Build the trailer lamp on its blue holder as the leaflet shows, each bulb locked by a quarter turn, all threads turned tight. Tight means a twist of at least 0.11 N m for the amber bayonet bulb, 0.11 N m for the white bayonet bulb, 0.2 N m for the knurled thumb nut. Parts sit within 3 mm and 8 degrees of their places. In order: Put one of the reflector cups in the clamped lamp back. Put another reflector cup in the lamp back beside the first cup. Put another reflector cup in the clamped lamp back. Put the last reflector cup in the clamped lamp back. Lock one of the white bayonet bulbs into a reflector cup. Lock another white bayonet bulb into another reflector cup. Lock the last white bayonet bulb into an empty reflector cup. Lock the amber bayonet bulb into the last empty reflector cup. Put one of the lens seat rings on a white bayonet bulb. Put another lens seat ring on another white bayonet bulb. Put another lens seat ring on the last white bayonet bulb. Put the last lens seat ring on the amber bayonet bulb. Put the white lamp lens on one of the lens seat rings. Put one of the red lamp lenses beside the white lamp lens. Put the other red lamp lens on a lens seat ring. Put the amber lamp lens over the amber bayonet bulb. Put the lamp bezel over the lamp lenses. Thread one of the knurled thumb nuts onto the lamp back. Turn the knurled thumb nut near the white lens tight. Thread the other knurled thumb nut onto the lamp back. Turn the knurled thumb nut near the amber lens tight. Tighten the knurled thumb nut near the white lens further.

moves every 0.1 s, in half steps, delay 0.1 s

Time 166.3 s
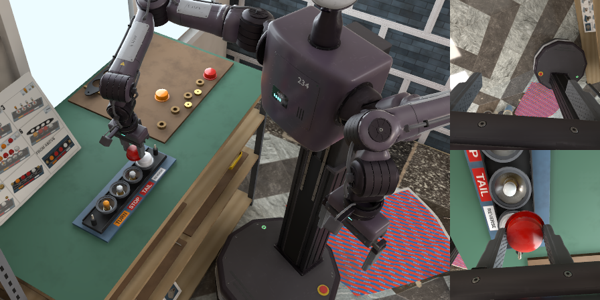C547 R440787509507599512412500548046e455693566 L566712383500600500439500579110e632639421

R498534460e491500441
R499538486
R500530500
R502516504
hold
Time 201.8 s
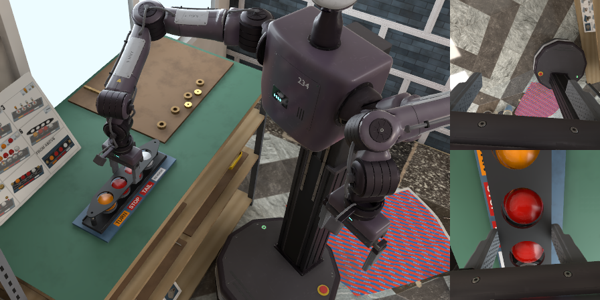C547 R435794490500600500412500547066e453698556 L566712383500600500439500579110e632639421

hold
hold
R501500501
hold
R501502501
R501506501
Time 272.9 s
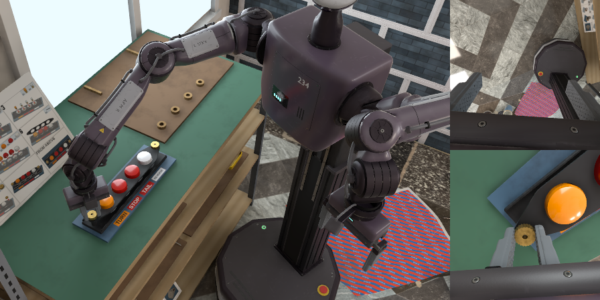C547 R415796454500600500588500547025e461698508 L566712383500600500439500579110e633639421

R503500505500598500500
R502500504500608500500
R502500504500610500500
R502500504500610500500
R502500504500610500500
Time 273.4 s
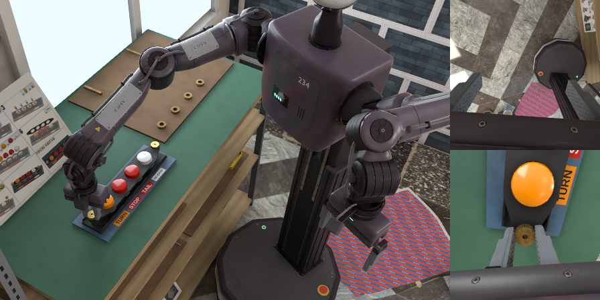C547 R415796455500600500593500464025e462703508 L566712383500600500439500579110e633639421

R502500504500610500500
R502500504500610500500e509508492
R502500504499610501500
R500500506500610500500e507504495
R500500506500610500500
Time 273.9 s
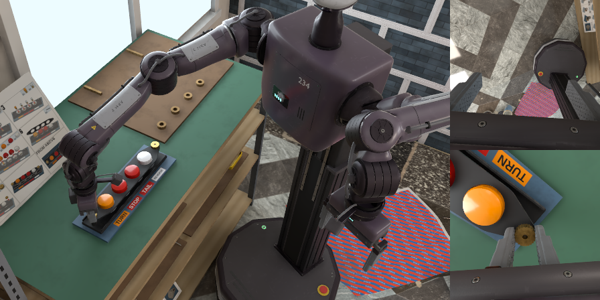C547 R416796454500600500513500401025e463706507 L566712383500600500439500579110e633639421

R500500506501610501500e508500491
R500500506501610501500
R502500507500610500500e505502494
R502500507500610500500
R502500507500610500500e504500496
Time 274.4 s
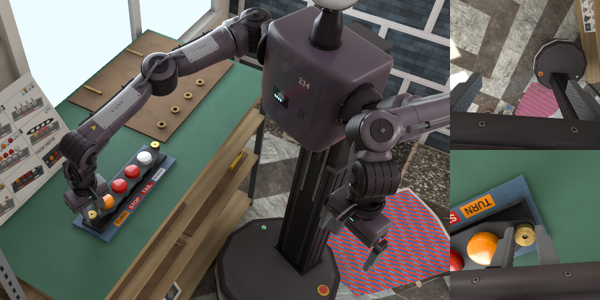C547 R416796454500600500427500432025e463706507 L566712383500600500439500579110e633639421

R502500507501610501500
R502500507501610501500e505500491
R502500507500610500500
R502500507500610500500e507504495
R503498508500610500500
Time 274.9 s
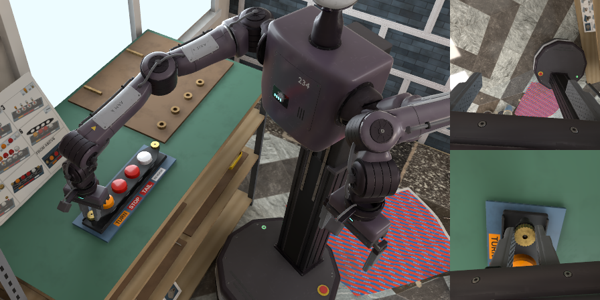C547 R415796454500600500405500530025e463706506 L566712383500600500439500579110e633639421

R503498508500610500500e504502496
R505498507500610500500e505502491
R505498507500588500510e507506490
R505498507500544500508
R503498505500512500500
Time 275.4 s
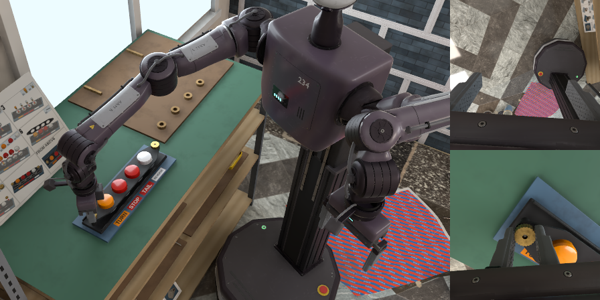C547 R415797454500600500478500598025e463706507 L566712383500600500439500579110e633639421

hold
hold
hold
R506500505500478500500
R506498505500434500500
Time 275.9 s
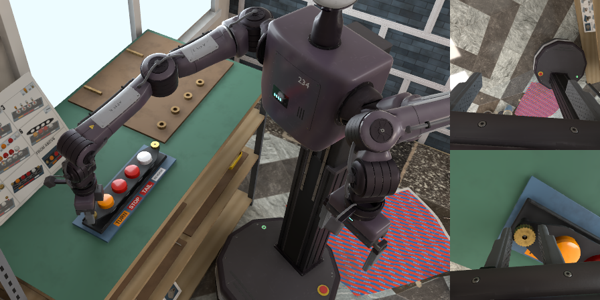C547 R415797454500600500490500599033e464707506 L566712383500600500439500579110e633639421

R503496505500402500500
R503498505499392501500
R504498504500390500500
R503498505500390500500e500484492
R502496504500390500500
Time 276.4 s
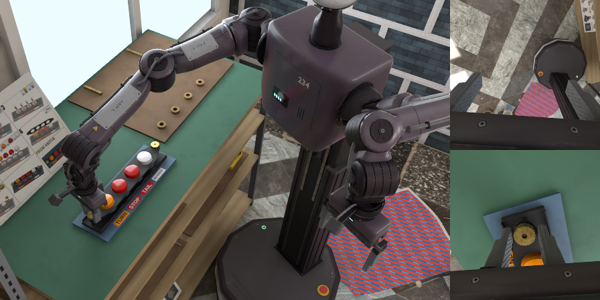C547 R415797455500600500424500565033e463704507 L566712383500600500439500579110e633639421

R503498505500390500500
R503498503499390499500
R503498505500392500500
R503498505500392500500e505500494
R502500504500390500500e507508493
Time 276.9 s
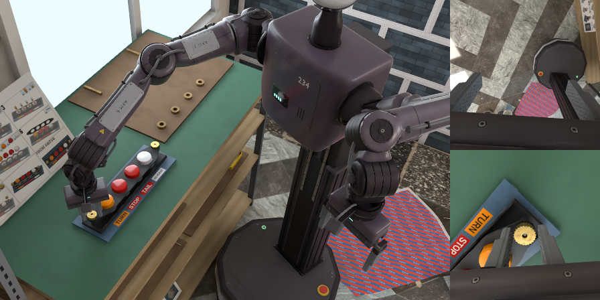C547 R416796455500600500411500455033e462698508 L566712383500600500439500579110e633639421

R502500504500390500500e507506493
R502498504499390501500e501504496
R502498504497390500500e501506496
R503500505500390500500e504508496
R503500505500390500500
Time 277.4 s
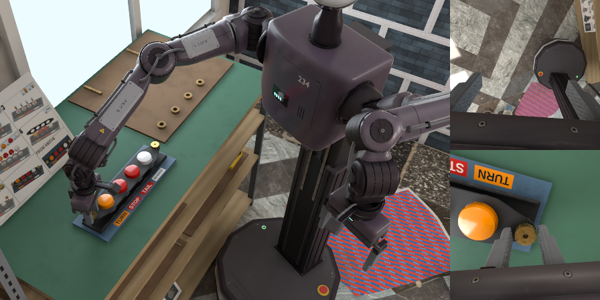C547 R415796455500600500496500400033e462698508 L566712383500600500439500579110e633638420

R502498504500390500500e505504494
R500496503500390500500e506508487
R503500505500390500500e504508493
R503498503500390500500e507506493
R502498504500390500500e505506491
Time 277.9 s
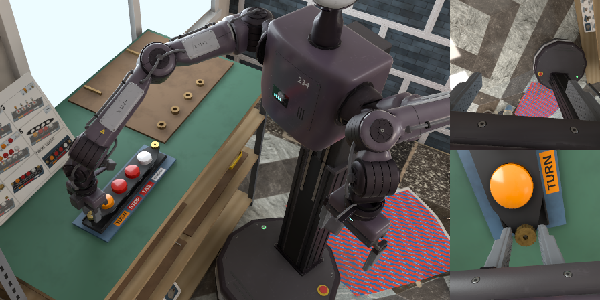C547 R415797455500600500585500448033e462698508 L566712383500600500439500579110e633639421

R502498504499390499500e504504493
R502498504499390499500e504504493
R502498504500412500481
R504498504500456500500
hold
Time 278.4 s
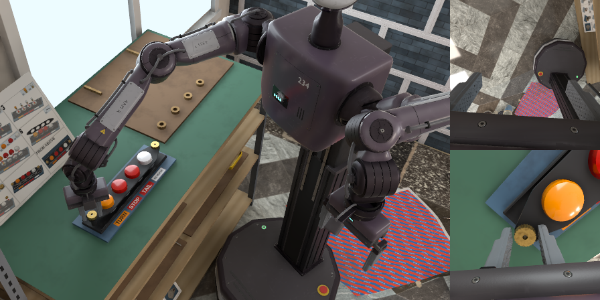C547 R415797455500600500590500543033e462698508 L566712383500600500439500579110e633639421

hold
hold
hold
hold
hold
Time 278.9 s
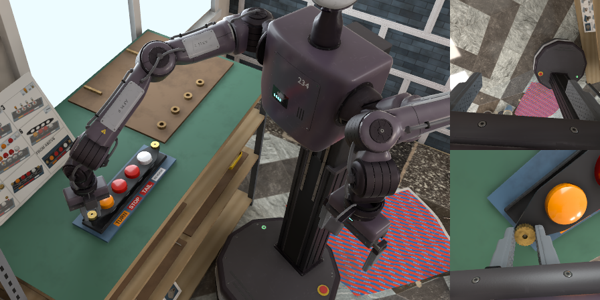C547 R415796454500600500588500548025e462697508 L566712383500600500439500579110e633639421

R503500505500522500500
R503500505500566500500
R503500505500598500500
R503500505500608500500
R503500505500610500500
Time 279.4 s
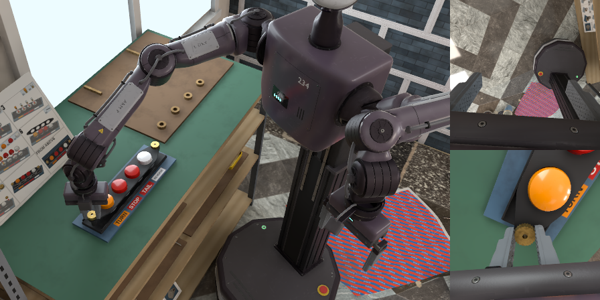C547 R415797454500600500600500505025e462700508 L566712383500600500439500579110e633639421

R503500505500610500500
R503500505500610500500
R503500505500610500500
R503500505500610500500
R503500505500610500500e509506490
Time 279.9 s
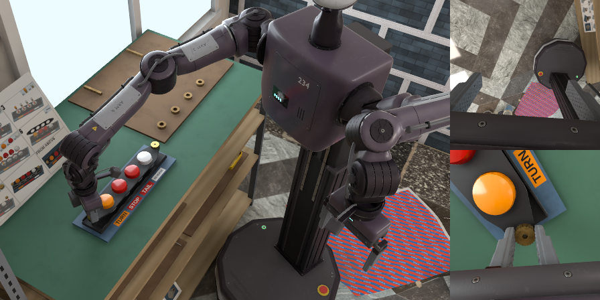C547 R415797454500600500544500410025e463705507 L566712383500600500439500579110e633639421

R503500505500610500500
R502500507500610500500e507504495
R502500507500610500500
R502500507500610500500e504502496
R502500507501610501500
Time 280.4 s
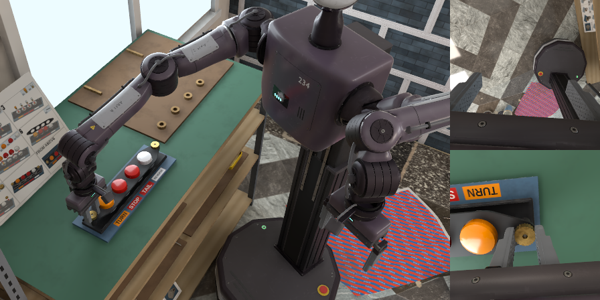C547 R415797454501600500443500418025e464706506 L566712383500600500439500579110e633639421

R502500507501610501500e505500491
R502500507500610500500
R502500507500610500500e507504495
R502500507500610500500
R502500507500610500500e504500493
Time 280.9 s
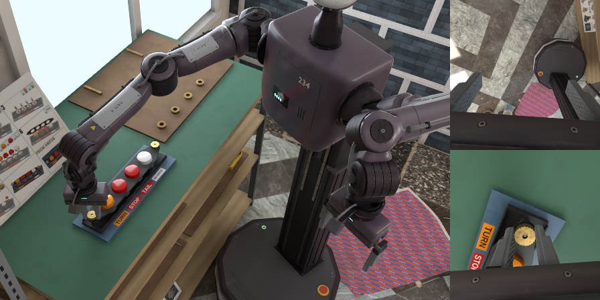C547 R415797454500600500400500499025e463706507 L566712383500600500439500579110e633639421

R503500505500612500500
R503500505500610500500e504502496
R503500505500610500500
R503500505500610500500e505502494
R503500505500590500500
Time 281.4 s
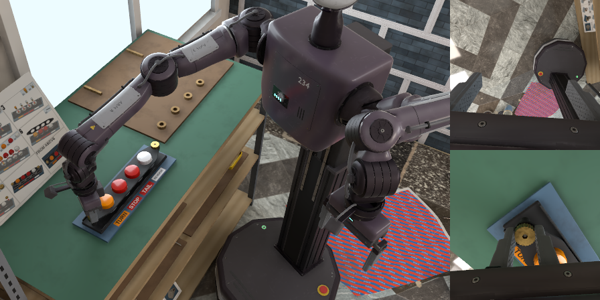C547 R415797454500600500460500592025e463706506 L566712383500600500439500579110e633639421

R503500505500544500500
R503498505500512500500
hold
hold
R503498505500500500510
R503498505500500500508
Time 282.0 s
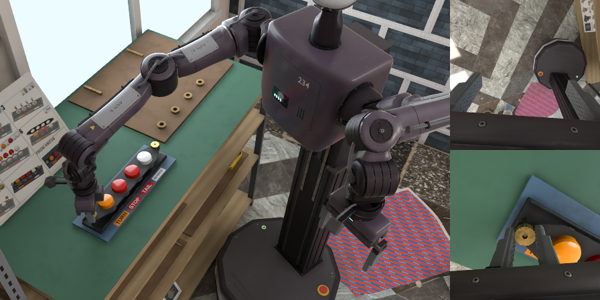C547 R415797454500600500490500599025e464706506 L566712383500600500439500579110e633639421

hold
hold
hold
hold
R505498507499478501500
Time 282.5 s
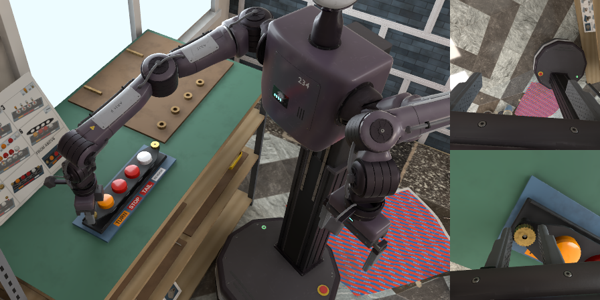C547 R415797454500600500490500599033e464706506 L566712383500600500439500579110e633639421

R505498507499434501500
R503498505500402500500
R504498504500392500500
R503498503500390500500
R503498505500390500500e501480493
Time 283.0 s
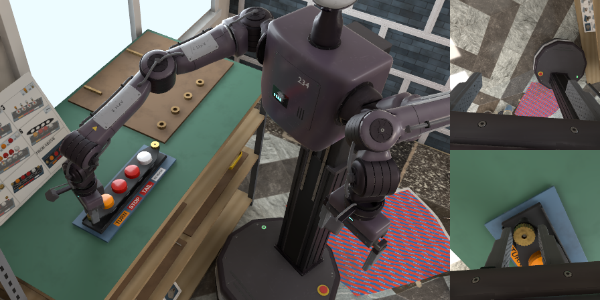C547 R415797454500600500431500573033e462704508 L566712383500600500439500579110e633639421

R502498504500390500500
R503498505500390500500
R504498504500390500500
R503498505500390500500e504498496
R503500505500390500500e505508497
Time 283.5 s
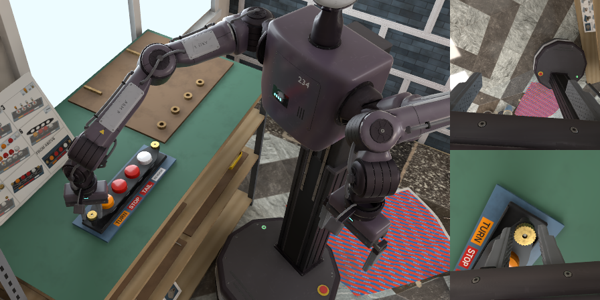C547 R415797455500600500403500475033e462698507 L566712383500600500439500579110e633639421

R502498504499392501500e501506496
R502498504500390500500e507506493
R502500504500390500500e505506491
R503500503499390499500e505504494
R502496504500390500500e505504494
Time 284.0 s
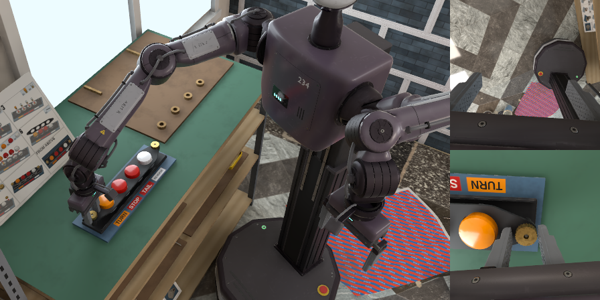C547 R416797455500600500475500403033e462699508 L566712383500600500439500579110e633639421

R503498505500390500500e505506494
R502498504500390500500e505506494
R502498504500390500500e507506493
R502498504500390500500e507504493
R502498504499390499500e507506495
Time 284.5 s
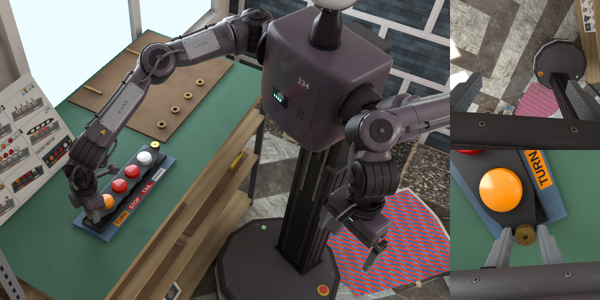C547 R415797455500600501572501431033e462699508 L566712383500600500439500579110e633639421

R503500503499390499500e507506495
R502500504500390500500e505506494
R502498504500390500500e507506493
R503498505500412500482
R503498505500456500500
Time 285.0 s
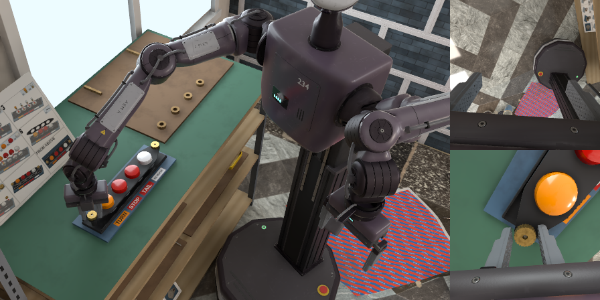C547 R415797455500600500596500529033e462699508 L566712383500600500439500579110e633639421

hold
hold
hold
hold
R504498504499520499500
